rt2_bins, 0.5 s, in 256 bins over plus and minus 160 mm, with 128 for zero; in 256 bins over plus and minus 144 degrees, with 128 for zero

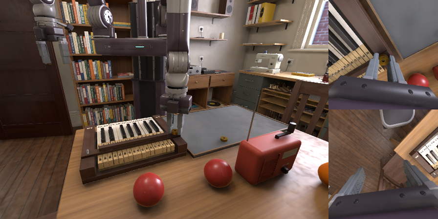R 347 -220 296, 0 0 -100, 0 100 0, 94. L 395 301 82, 0 0 -100, 8 100 0, 24. Base. Camera 861 391 341, -90 -25 -36, -27 96 1

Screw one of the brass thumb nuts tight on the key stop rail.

0 128 128 128 128 128 128 0 128 128 129 127 128 78 202 128 128 128
